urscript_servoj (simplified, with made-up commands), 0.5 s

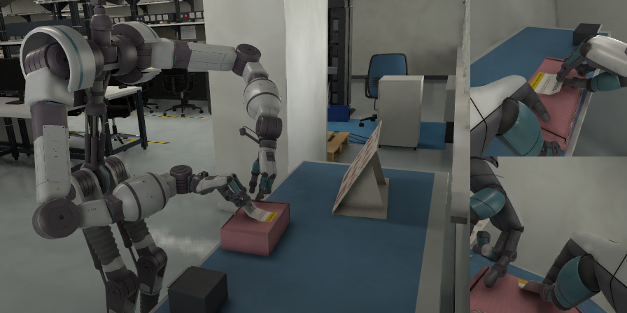R joints 25 27 -66 114 -59 -73 92, 556 20 114, 73 3 -68, 68 -16 72, 0, tips 22 49 153, 25 65 154, 9 56 78. L joints 90 54 -112 107 88 -32 12, 540 141 104, -36 -13 -93, -71 69 17, 22, tips 21 -28 153, 22 -88 154, 9 -54 93. Torso joints 547. Base. Camera 1155 -1194 714, -44 85 -30, 90 44 -6
right: servoj([0.4423, 0.4669, -1.1565, 1.9816, -1.0329, -1.2765, 1.6087])
right: rq_move(255)
right: set_thumb([0.022, 0.049, 0.153])
right: set_index([0.025, 0.065, 0.154])
right: set_middle([0.009, 0.056, 0.078])
left: servoj([1.5739, 0.9432, -1.9546, 1.8730, 1.5442, -0.5599, 0.2062])
left: rq_move(207)
left: set_thumb([0.021, -0.028, 0.153])
left: set_index([0.022, -0.088, 0.154])
left: set_middle([0.009, -0.054, 0.093])
set_torso([0.547])
set_base([0.000, 0.000, 0.0000])

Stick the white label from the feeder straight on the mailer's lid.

right: servoj([0.4290, 0.4648, -1.1545, 1.9749, -1.0155, -1.2745, 1.6030])
right: rq_move(254)
right: set_thumb([0.023, 0.056, 0.151])
right: set_index([0.026, 0.058, 0.152])
right: set_middle([0.009, 0.056, 0.079])
left: servoj([1.5526, 0.9385, -1.9511, 1.8559, 1.5530, -0.5439, 0.1887])
left: rq_move(205)
left: set_index([0.022, -0.090, 0.155])
set_base([0.000, 0.000, 0.0003])
